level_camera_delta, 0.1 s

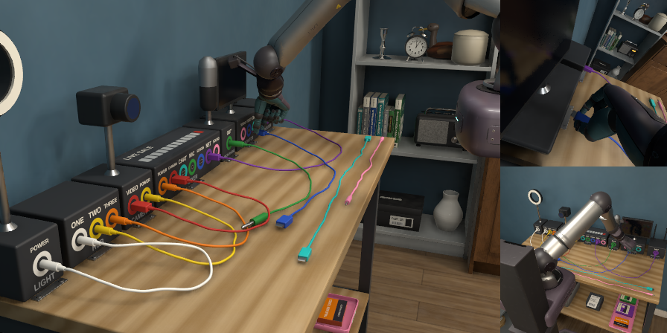R 26 348 1347, -27 96 12, 43 1 90, 5, tips 17 33 124, 15 61 125, 7 45 63, -11 43 56, -22 42 51. Base. Camera 1196, 0 32 95, 100 0 0

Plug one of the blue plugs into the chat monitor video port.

R503500499500500500495t498513496i503482493m500500500r500500500l500500500 B500500500
